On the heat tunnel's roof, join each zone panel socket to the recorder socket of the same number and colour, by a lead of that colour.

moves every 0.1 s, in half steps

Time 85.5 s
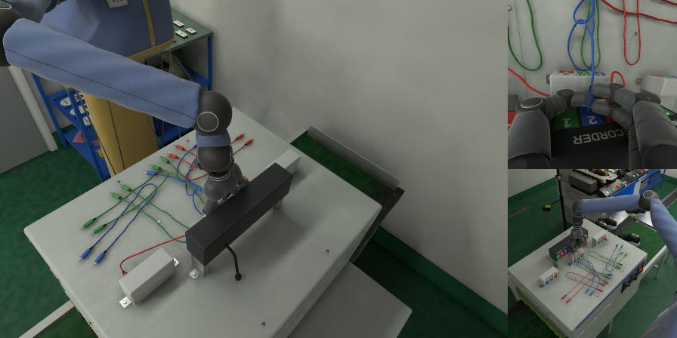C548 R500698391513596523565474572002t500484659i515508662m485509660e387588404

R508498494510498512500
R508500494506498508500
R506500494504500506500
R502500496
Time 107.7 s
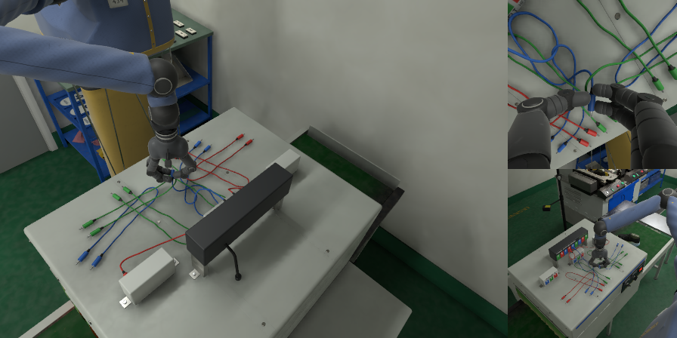C548 R457710421500600500400500499003t500486658i515509660m485513660e358588399

R538498499500592498500e530506501
R538498499500592498500t500512493i500490494m500490495e538484507
R538496499500590500500e536490505
R538496499500592500500e532512501
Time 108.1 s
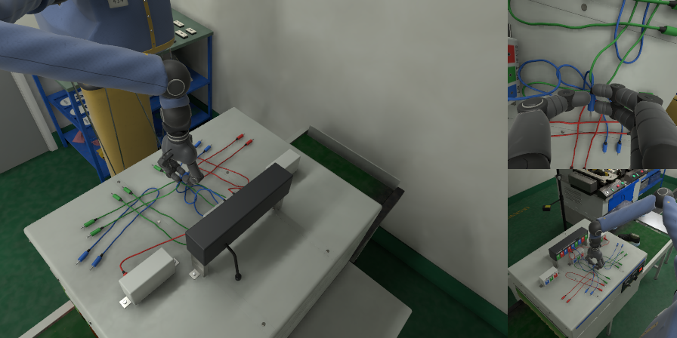C548 R465710420500600500421500561003t500486658i515509660m485513660e366586400

R538500499500592500500t500513492i500489493m500489494e530524499
R538500497498590498500e530518501
R540500497498592498500e542492509
R540500497500592498500t500514492i500488493m500488494e540492509
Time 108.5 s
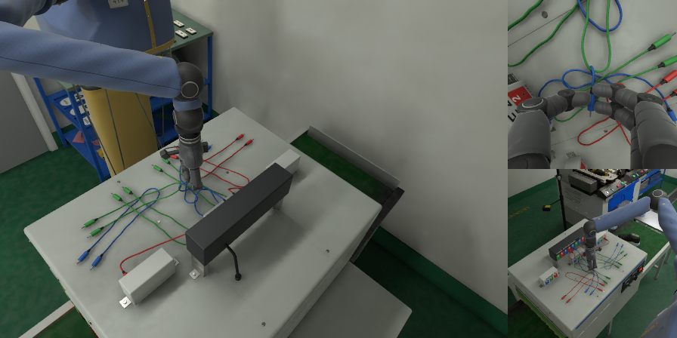C548 R472711419500600500468500595003t500486658i515509660m485513660e373588401

R546500497500592498500e538510505
R544504495500592500500t500515490i500487492m500488493e536532501
R546512491500590500500e542522505
R548520487500584500500t500516490i500486492m500486493e550506511
